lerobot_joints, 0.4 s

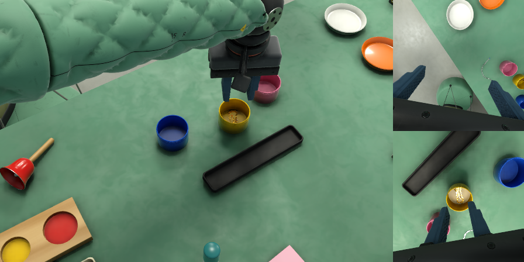R joints -49 143 48 108 117 -68 126, 740 -184 101, 0 0 -100, -95 -31 0, 33. L joints 93 32 -66 91 93 -116 60, 810 132 255, 0 0 -100, 0 -100 0, 110. Torso joints 463. Camera 776 -686 750, -12 53 -84, 97 24 1
{"right_j1.pos": -49.4, "right_j2.pos": 142.9, "right_j3.pos": 48.1, "right_j4.pos": 108.4, "right_j5.pos": 116.9, "right_j6.pos": -67.9, "right_j7.pos": 126.2, "right_grip.pos": 30, "left_j1.pos": 93.1, "left_j2.pos": 32.4, "left_j3.pos": -65.9, "left_j4.pos": 91.4, "left_j5.pos": 93.1, "left_j6.pos": -115.5, "left_j7.pos": 60.2, "left_grip.pos": 100, "t1.pos": 462.7}

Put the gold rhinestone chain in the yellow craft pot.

{"right_j1.pos": -46.2, "right_j2.pos": 141.5, "right_j3.pos": 49.1, "right_j4.pos": 106.4, "right_j5.pos": 119.9, "right_j6.pos": -72.4, "right_j7.pos": 123.0, "right_grip.pos": 91, "left_j1.pos": 93.1, "left_j2.pos": 32.4, "left_j3.pos": -65.9, "left_j4.pos": 91.3, "left_j5.pos": 93.1, "left_j6.pos": -115.6, "left_j7.pos": 60.1, "left_grip.pos": 100, "t1.pos": 461.6}
